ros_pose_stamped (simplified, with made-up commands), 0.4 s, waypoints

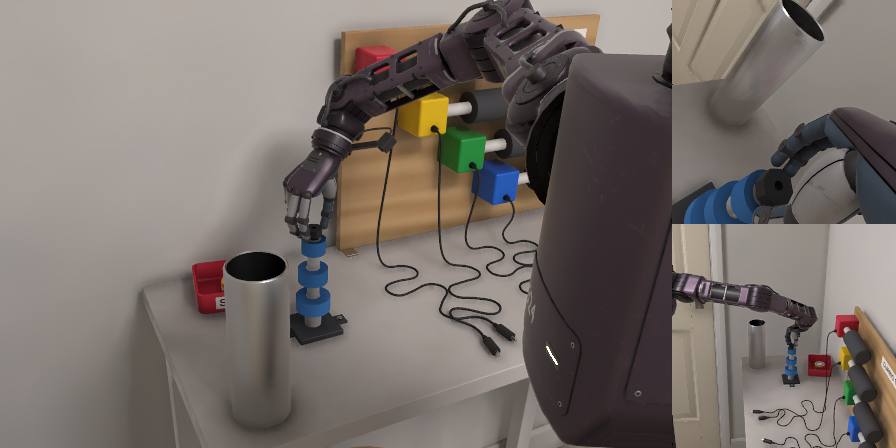R 318 -521 186, 0 0 -100, 62 78 0, 33, tips 13 17 105, 20 62 106, 6 62 105, -8 34 55, -18 33 50. Base. Camera 255 379 642, 3 -89 -45, -100 -4 2
pose: {position: {x: 0.3185, y: -0.5214, z: 0.1860}, orientation: {x: -0.331, y: -0.944, z: 0.000, w: 0.001}}
gripper: {position: 0.0326}
thumb: {thumb_x: 0.0126, thumb_y: 0.0168, thumb_z: 0.1045}
index: {index_x: 0.0200, index_y: 0.0623, index_z: 0.1057}
middle: {middle_x: 0.0055, middle_y: 0.0617, middle_z: 0.1054}
ring: {ring_x: -0.0079, ring_y: 0.0337, ring_z: 0.0552}
little: {little_x: -0.0180, little_y: 0.0329, little_z: 0.0500}
base: {forward: 0.0000, left: 0.0000, turn_left: 0.000}

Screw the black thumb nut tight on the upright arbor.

pose: {position: {x: 0.3182, y: -0.5208, z: 0.1863}, orientation: {x: -0.332, y: -0.943, z: 0.000, w: 0.003}}
gripper: {position: 0.0258}
thumb: {thumb_x: 0.0126, thumb_y: 0.0218, thumb_z: 0.1045}
index: {index_x: 0.0200, index_y: 0.0563, index_z: 0.1057}
middle: {middle_x: 0.0055, middle_y: 0.0567, middle_z: 0.1054}
ring: {ring_x: -0.0079, ring_y: 0.0336, ring_z: 0.0547}
little: {little_x: -0.0179, little_y: 0.0329, little_z: 0.0494}
base: {forward: 0.0000, left: 0.0002, turn_left: 0.000}
